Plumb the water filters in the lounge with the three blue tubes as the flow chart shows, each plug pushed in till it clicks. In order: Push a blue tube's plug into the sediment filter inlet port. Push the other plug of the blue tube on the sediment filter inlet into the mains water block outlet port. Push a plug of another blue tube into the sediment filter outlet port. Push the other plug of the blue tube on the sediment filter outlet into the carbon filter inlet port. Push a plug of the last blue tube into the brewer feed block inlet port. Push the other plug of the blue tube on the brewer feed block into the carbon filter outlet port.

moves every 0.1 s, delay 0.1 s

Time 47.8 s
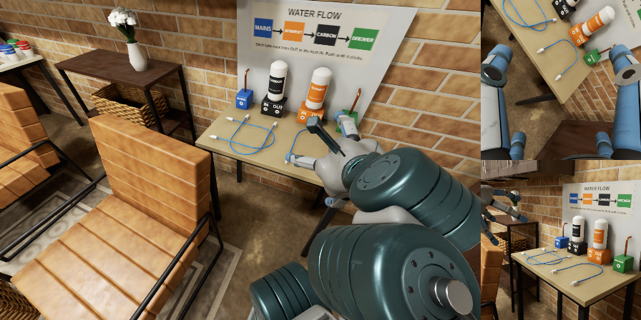C546 R551577327521561577598491481161t500407658i593500658m500593658r407500658e543574224

hold
B501500503
B504500512
B509500525
B513500537
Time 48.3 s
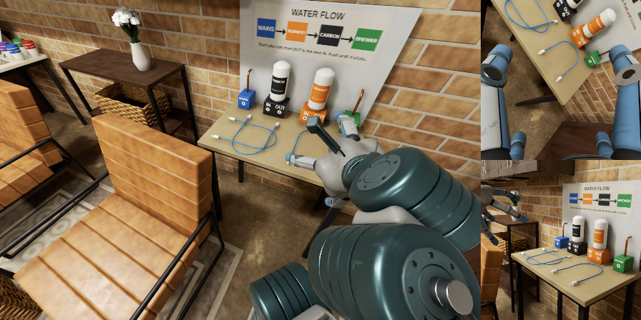C546 R551577327521561577598491481161t500407658i593500658m500593658r407500658e543574224

B517501547
R499500500 B520501557
B523501564
B525502570
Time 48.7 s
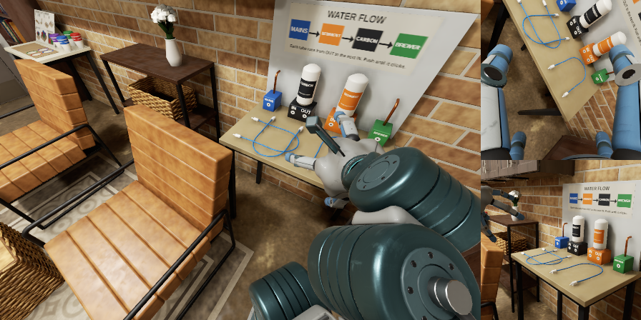C546 R550577327521561577598491481161t500407658i593500658m500593658r407500658e542574223

B527502575
B528502576
B528502576
B528502575
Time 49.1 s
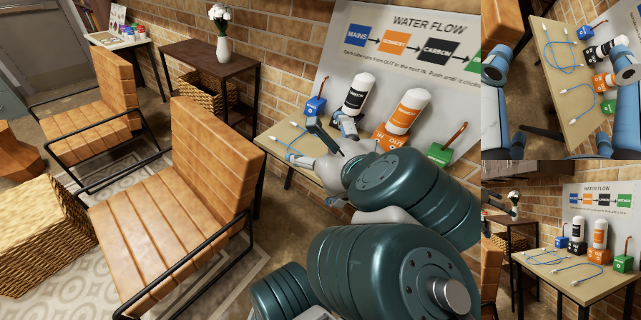C546 R550577327521561577598491481161t500407658i593500658m500593658r407500658e542573223

B526502571
B524502566
B521501559
B518501549
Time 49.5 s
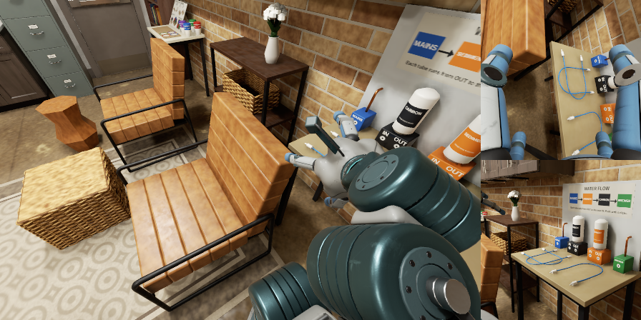C546 R550577327521561577598490481161t500407658i593500658m500593658r407500658e542573223

B515501539
B511501529
B506500517
R501500499 B503500505
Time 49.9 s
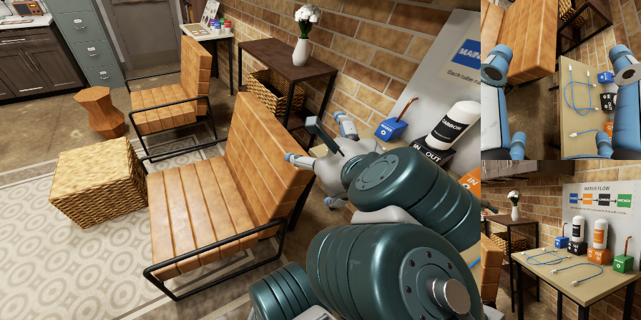C546 R550577327521561577598490481161t500407658i593500658m500593658r407500658e543573224

B507500491
B517500476
B527499460
R502500502 B536499447
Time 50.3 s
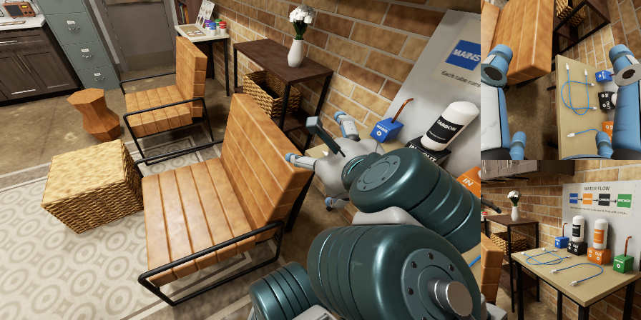C546 R551577327521560577598490480161t500407658i593500658m500593658r407500658e543574223

B543498438
R502500501 B548497432
B551497426
B552496427
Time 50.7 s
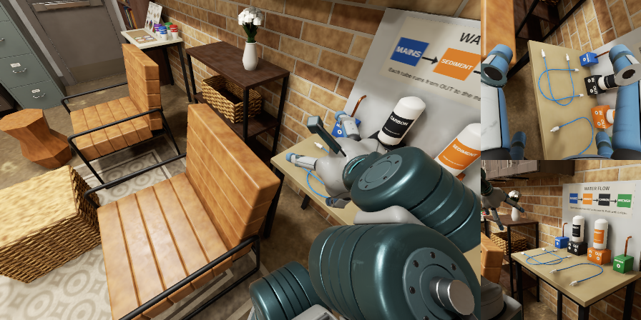C546 R551577327521561577598490480161t500407658i593500658m500593658r407500658e542574222

B551496429
B547497435
B541498445
B533498455
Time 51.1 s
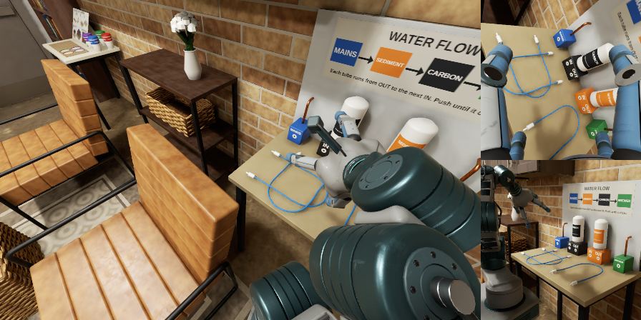C546 R551577327521561577598491481161t500407658i593500658m500593658r407500658e542574222

R499500499 B524499467
B513499482
hold
R498499498
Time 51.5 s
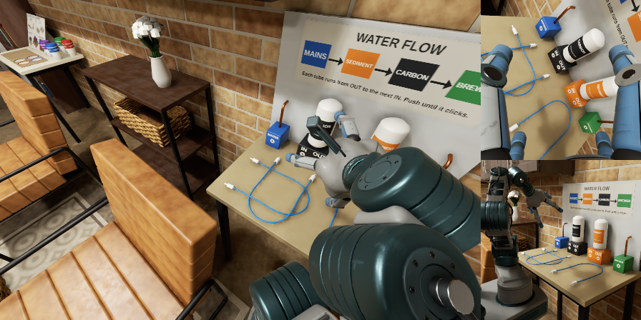C546 R551577327521561577598491481161t500407658i593500658m500593658r407500658e543574224

hold
hold
hold
hold
R500500501t500511500i490500500m500490500r510500500 B500500500
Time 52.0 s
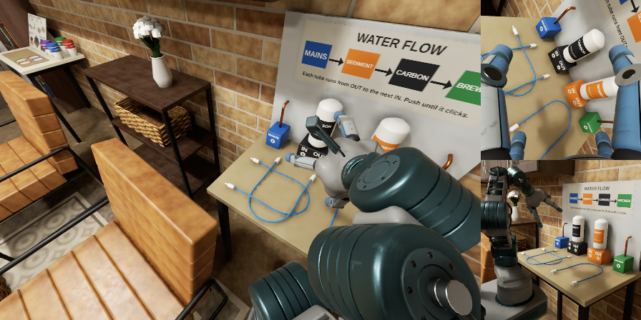C546 R551577327521561577598491481161t500407658i593500658m500593658r407500658e543574224

R501500503t500512500i488500500m500488500r512500500
Rt500511500i489500500m500489500r511500500
Rt500510499i490500499m500490499r510500499
Rt500511500i489500500m500489500r511500500
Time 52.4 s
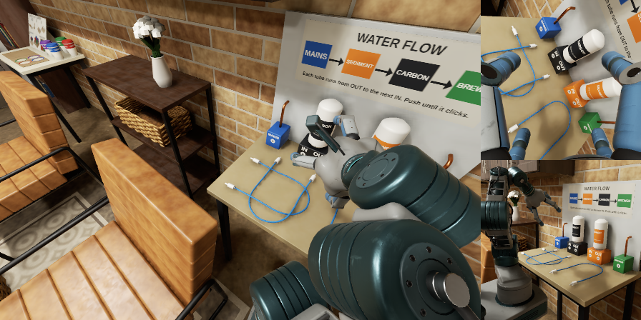C546 R551577328521561577598490481143t500419658i581500658m500581658r419500658e543573225

Rt500511500i489500500m500489500r511500500
Rt500512500i489500500m500489500r511500500
Rt500511500i489500500m500489500r511500500
Rt500511500i489500500m500489500r511500500
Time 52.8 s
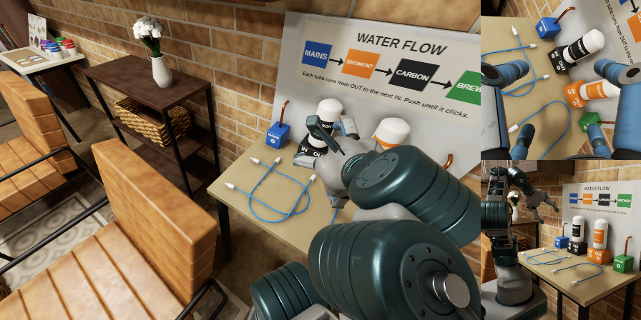C546 R551577328521561577598490481116t500434658i569500658m500569658r431500658e544573225

Rt500512500i489500500m500489500r511500500
Rt500512500i489500500m500489500r511500500
Rt500512500i489500500m500489500r511500500
R500501503t500512500i488500500m500488500r512500500
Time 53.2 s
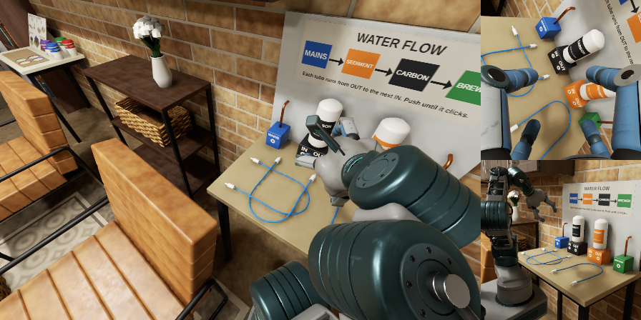C546 R551577328521561577598491481089t500448658i556500658m500556658r444500658e544573225

R501501508499500499500t500512500i488500500m500488500r512500500
R503502514498501499500t500513500i487500500m500487500r513500500
R504503519497501499500t500512500i487500500m500487500r513500500
R504504524497501498500t500506500i487500500m500487500r513500500e509486522
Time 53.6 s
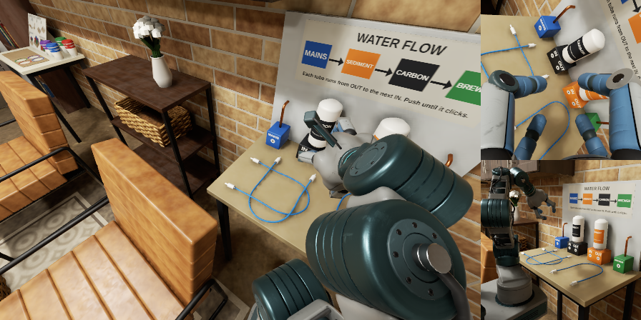C546 R552578332522562575597489480060t500463658i542500658m500542658r458500658e544572227

R505505529497501497500t500502499i497500499m500497499r503500499e512484527
R506507534496501497500t500509497i488500496m500488496r512500496e513482531
R507509537496501497500t500502500i496500500m500496500r504500500e512481534
R508511539496501496500t500506498i489500497m500489497r511500497e513481536
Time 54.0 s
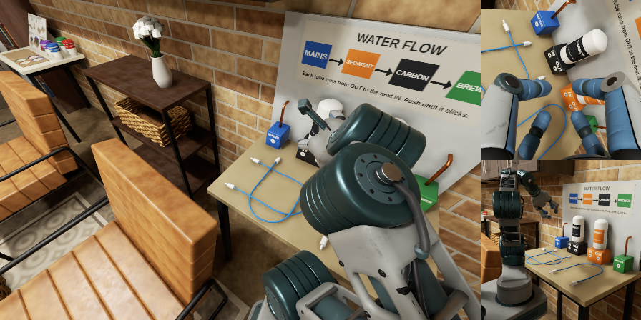C546 R554581344526565571597484479041t500471656i531500656m500531656r469500656e548565238

R508514539496501495500t500510496i482500493m500482493r518500493e514481539
R508517540496501495500t500498501i502500501m500502501r498500501e515481540
R509520539496501495500e515482541
R509524537495500495500e514484541
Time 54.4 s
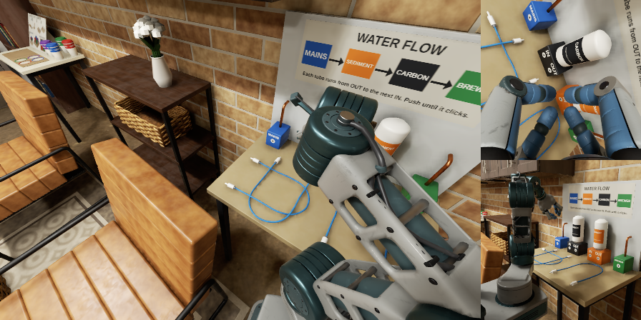C546 R557587361532568566595477479028t500475655i522500654m500522654r478500654e553557254

R508527534496500494500e513487540
R508530531496499494500e512489538
R507533527496499494500t500499500e511492535
R507536522496499495500e510495532
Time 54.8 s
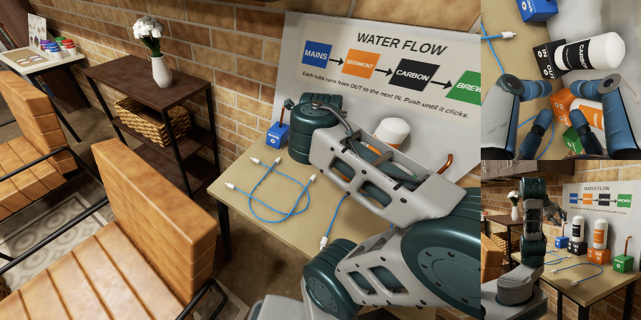C546 R561599374538570561592467480041t500470657i530500657m500530657r470500657e558551271

R506538516497498495500e508499528
R505540511497498495500e506502523
R505541506497498495500e504505520
R504541501497498496500e503507516
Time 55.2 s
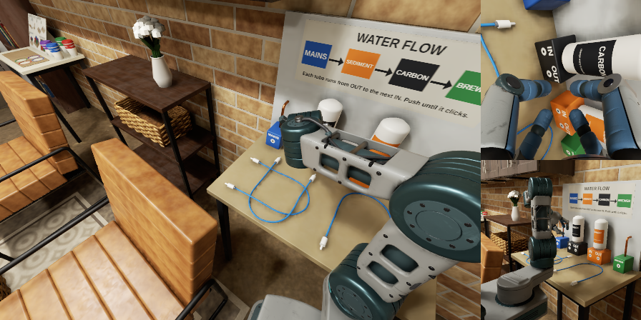C546 R564615381543570558590459483042t500469657i530500657m500530657r470500657e561550284

R503540497497498496500e501508512
R503538494497497497500e499508509
R502536493498498497500e499510505
R502533491498498498500e498512505
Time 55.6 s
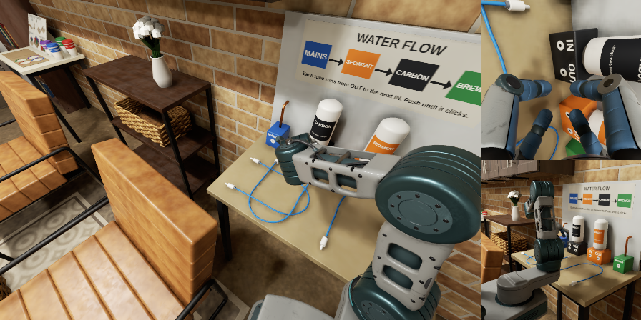C546 R565631379545570556587453488042t500469657i530500657m500530657r470500657e561553290

R502529490498498498500e499511502
R502525490498498498500e498508502
R501520492e496507501
R501515494499499499500e498506500
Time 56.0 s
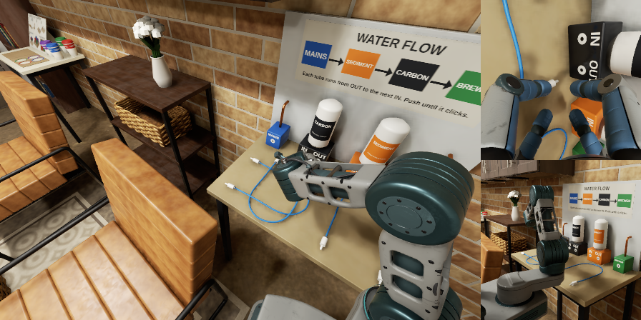C546 R566643375546569555586450491042t500469657i530500657m500530657r470500657e559557291

R501509496e499505500
R500504497499500500500
hold
R500500500
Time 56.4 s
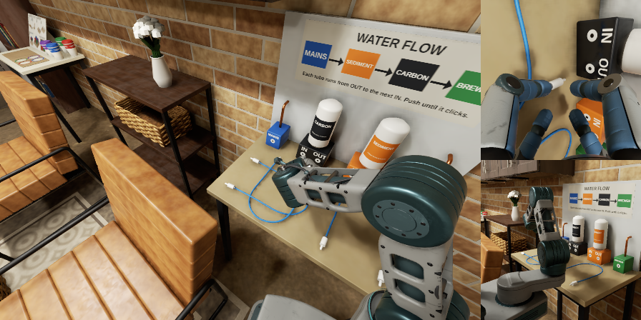C546 R566646374547569555586449492042t500469657i530500657m500530657r470500657e559559291

hold
hold
R502502503
R506505507
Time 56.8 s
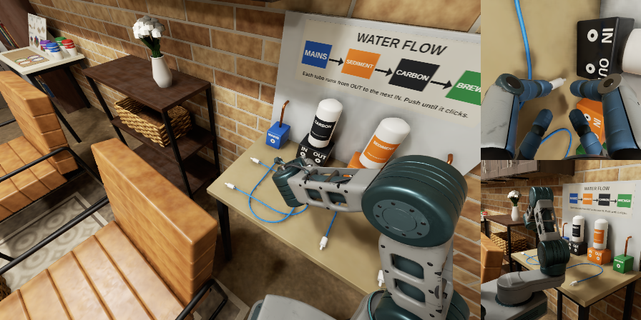C546 R566646374546570555586449492042t500469657i530500657m500530657r470500657e559559291

R511508512500501500500
R515510515
R514511515
R512512512
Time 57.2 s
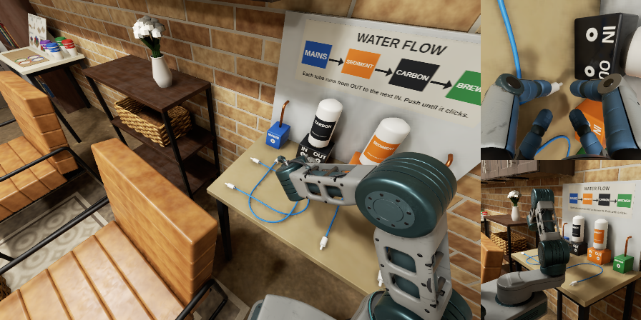C546 R571650379547570554586449491042t500469657i530500657m500530657r470500657e559561295

R508511509
R504511505
R502509503
R502506501500501500500
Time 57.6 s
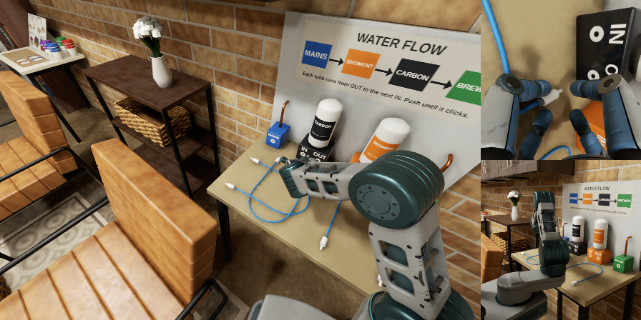C546 R574655382547570554586449491042t500469657i530500657m500530657r470500657e559564299

R501503501
hold
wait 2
R500501499t500505500i495500500m500495500r505500500
R500503499
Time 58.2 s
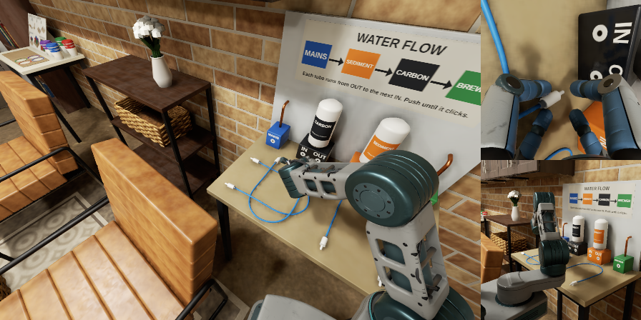C546 R574656383548570554586449490042t500469657i530500657m500530657r470500657e559565300

R500503500t500505500
R500503500t500505500i495500500m500495500r505500500
R500503500t500505500i495500500m500495500r505500500
R500503500t500505500i495500500m500495500r505500500
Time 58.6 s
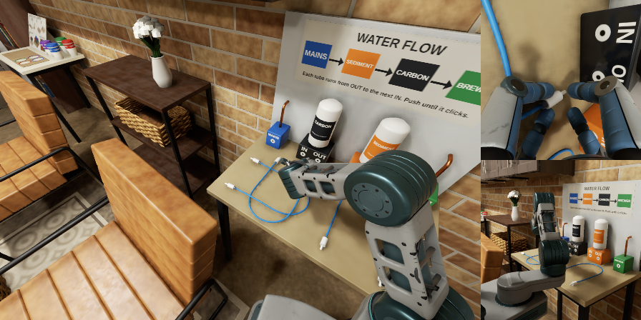C546 R574657383548570554586449490031t500475657i525500657m500525657r475500657e558565301

Rt500499500i495500500m500495500r499500500
R500502500t500499500i495500500m500495500
Ri495500500m500495500
Ri495500500m500495500
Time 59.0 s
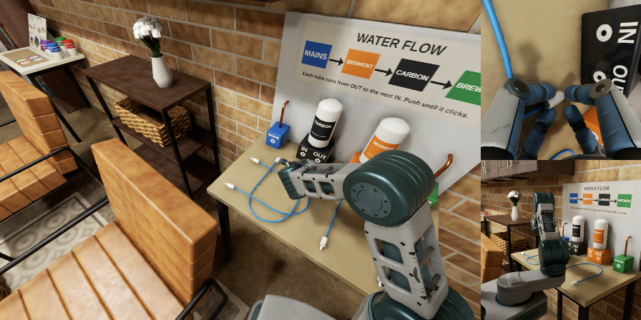C546 R574657383548569554586449490023t500477657i519500657m500519657r477500657e558565301

Ri495500500m500495500
Ri495500500m500495500
Ri495500500m500495500
Ri495500500m500495500
